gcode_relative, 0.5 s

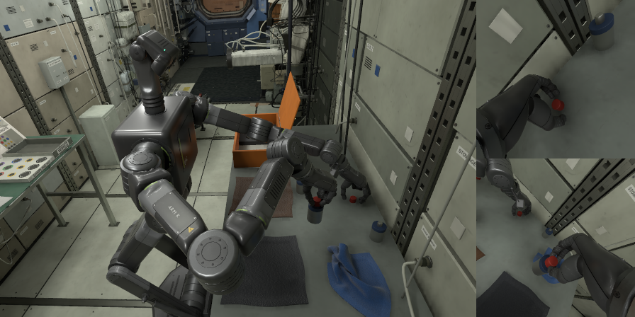R 484 -162 233, 0 0 -100, 97 24 0, 14, tips 15 32 124, 24 64 126, 6 58 125, -10 43 56, -22 42 51. L 680 90 19, 0 1 -100, -97 26 0, 46, tips 15 -16 124, 24 -77 125, 6 -77 125, -10 -40 66, -21 -40 60. Base. Camera 341 -786 797, -10 83 -55, 99 7 -7

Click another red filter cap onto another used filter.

T1 G91 G1 X0.0 Y0.0 Z0.0 A0.0 B0.0 C0.0 S0.1
T2 G91 G1 X0.0 Y0.0 Z0.0 A0.0 B0.0 C0.0 S29.3
T2 M100 (thumb) 0.1 -4.8 0.1
T2 M100 (index) 0.0 7.6 0.0
T2 M100 (middle) 0.2 7.3 0.0
